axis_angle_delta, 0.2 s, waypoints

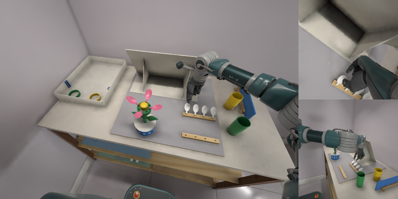R 572 -106 74, -57 1 -82, 82 0 -57, 10, tips 15 29 124, 15 64 125, 7 44 74, -10 40 66, -21 39 60. Base. Camera 129 13 581, 62 13 -78, 21 -98 0

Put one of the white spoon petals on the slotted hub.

position: -1.1 0.1 -1.3; rotation: 0.91 -0.39 -0.10 0.1; gripper: 1.0; thumb: 0.0 -0.1 0.0; index: 0.0 0.0 0.0; middle: 0.0 -0.1 0.0; ring: 0.0 0.0 -0.1; little: 0.0 0.0 0.0
base: 0.0 0.0 0.0
